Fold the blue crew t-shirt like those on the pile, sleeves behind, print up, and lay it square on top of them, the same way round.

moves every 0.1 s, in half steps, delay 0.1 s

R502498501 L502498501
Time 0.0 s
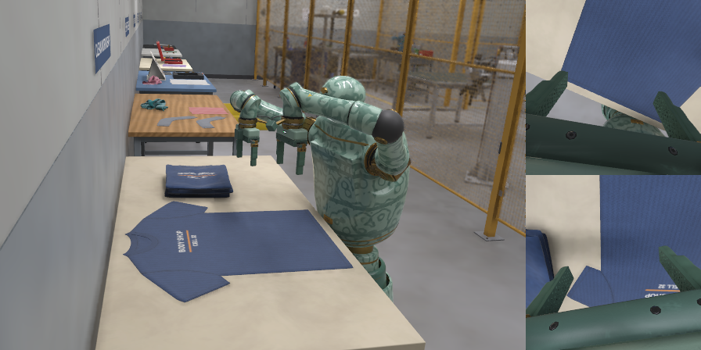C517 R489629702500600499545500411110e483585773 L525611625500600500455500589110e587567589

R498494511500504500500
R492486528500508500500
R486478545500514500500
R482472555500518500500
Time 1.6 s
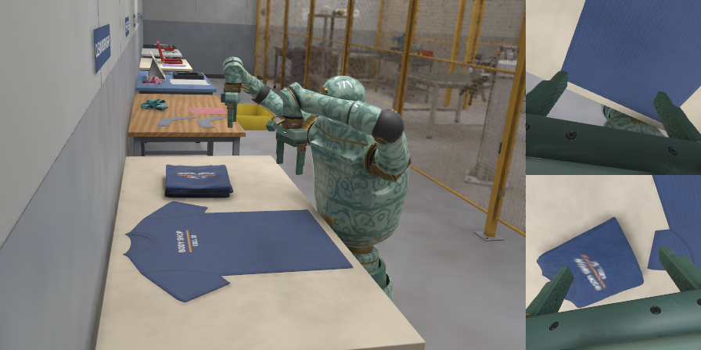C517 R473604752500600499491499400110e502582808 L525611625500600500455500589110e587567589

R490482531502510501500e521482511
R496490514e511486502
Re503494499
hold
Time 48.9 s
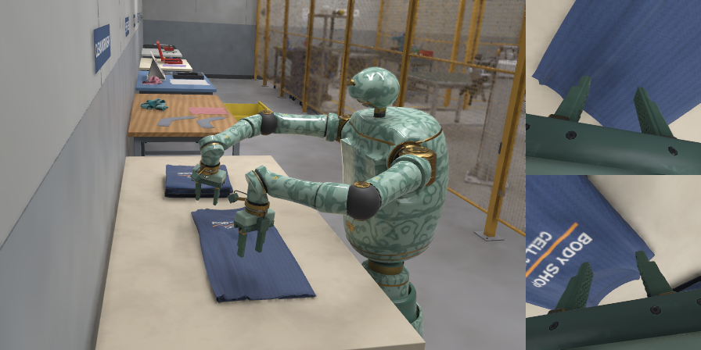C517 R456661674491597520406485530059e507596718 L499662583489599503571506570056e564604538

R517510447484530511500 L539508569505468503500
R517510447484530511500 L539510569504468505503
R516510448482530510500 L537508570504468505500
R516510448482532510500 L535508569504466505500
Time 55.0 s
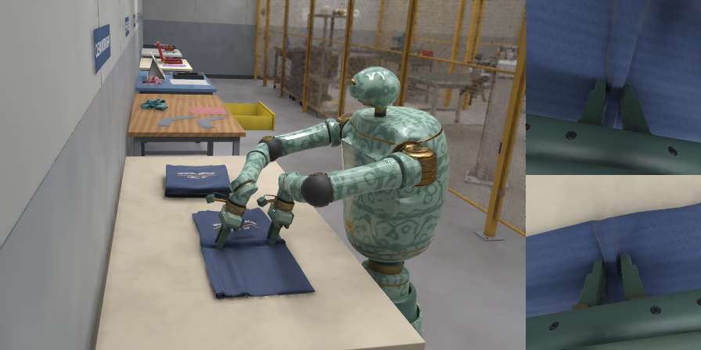C517 R469681627464593491476500597020e511615700 L514682639474596494477499597020e542610573

hold
R502504501500500500492 L500506500498498499492
hold
L500506500500500500500
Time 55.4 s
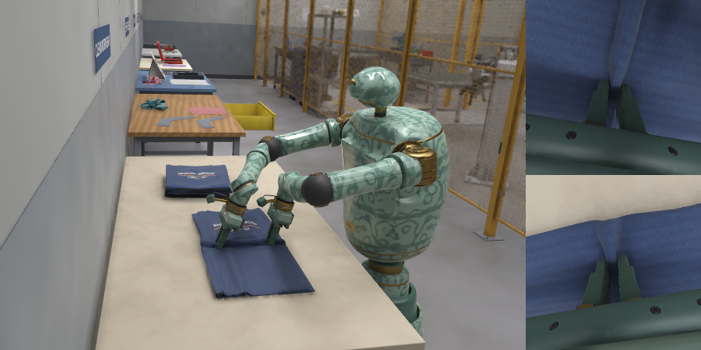C517 R470681627464593491476500597013e511615700 L514682639474596494476500597014e542610573

hold
R500504500501500498495 L502506501500500500494
hold
hold
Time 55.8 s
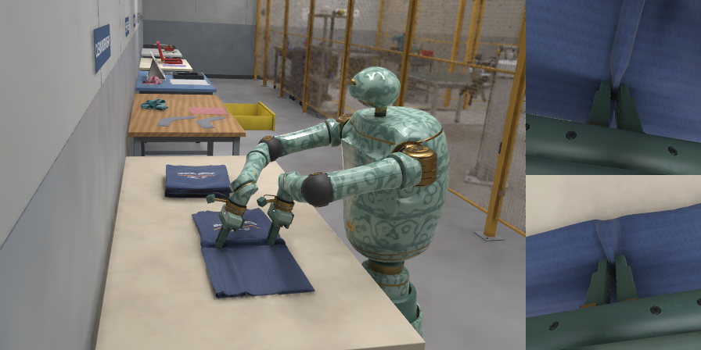C517 R470681627464593492476500597009e511615699 L514681639474596494476500597009e542610573

hold
L500506500501500498495
L500506500501500498495
hold
hold
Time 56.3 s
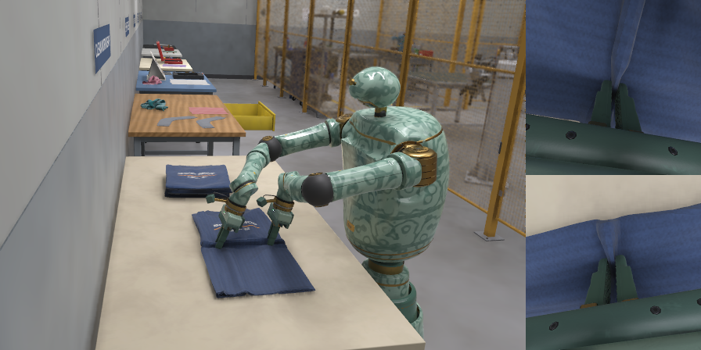C517 R470681627464593492476500597009e511615699 L514681639474596494476500597007e542610573

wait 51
R499494506 L500496504
R497484512 L499486509
R495476516 L498478515
R498468515 L497470517
R497464517 L496464518
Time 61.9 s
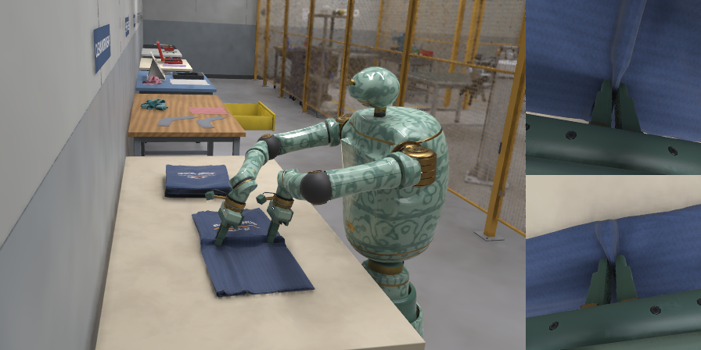C517 R469678629464593492476500597008e510614702 L513679640475597494476500597006e541608574

R495460520 L495460520500502500500
R494458522500502500500 L495458520
R492456524 L495456520
R492456524 L492454521500502500500
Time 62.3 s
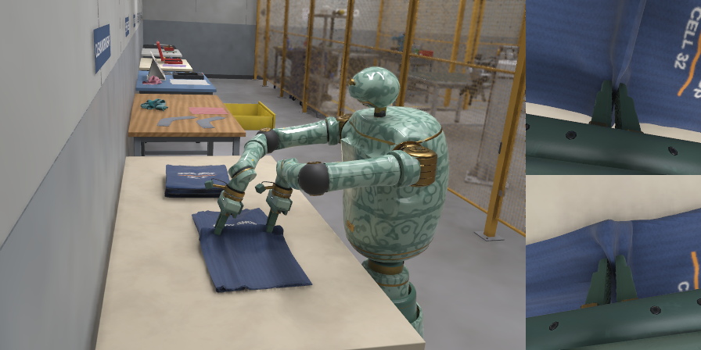C517 R467669634464593492477500597008e508607708 L512670645475597494477500597006e539600578

R491454523500502500500 L491452523
R490454524 L491452523500502500500
R490452524500502500500 L492452521
R490454524 L490454520500502500500
